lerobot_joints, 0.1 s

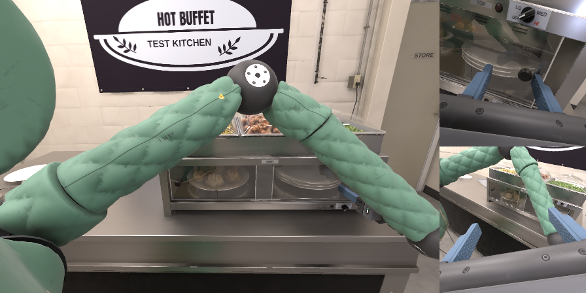R joints 25 45 33 128 -51 84 -36, 472 -404 317, 22 97 -10, 92 -17 37, 110. L joints 121 -14 -137 83 72 -113 -44, 843 -91 126, 53 85 0, 85 -53 0, 64. Torso joints 543. Camera 173 -211 453, 64 70 -32, 73 -69 -2
{"right_j1.pos": 25.1, "right_j2.pos": 45.2, "right_j3.pos": 32.9, "right_j4.pos": 128.4, "right_j5.pos": -50.6, "right_j6.pos": 84.4, "right_j7.pos": -36.3, "right_grip.pos": 100, "left_j1.pos": 121.2, "left_j2.pos": -14.3, "left_j3.pos": -137.4, "left_j4.pos": 83.2, "left_j5.pos": 72.2, "left_j6.pos": -113.4, "left_j7.pos": -44.0, "left_grip.pos": 58, "t1.pos": 543.1}

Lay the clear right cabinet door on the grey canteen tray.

{"right_j1.pos": 25.1, "right_j2.pos": 45.2, "right_j3.pos": 32.9, "right_j4.pos": 128.4, "right_j5.pos": -50.6, "right_j6.pos": 84.4, "right_j7.pos": -36.3, "right_grip.pos": 100, "left_j1.pos": 120.1, "left_j2.pos": -15.4, "left_j3.pos": -137.6, "left_j4.pos": 80.1, "left_j5.pos": 71.8, "left_j6.pos": -113.0, "left_j7.pos": -45.7, "left_grip.pos": 58, "t1.pos": 543.1}
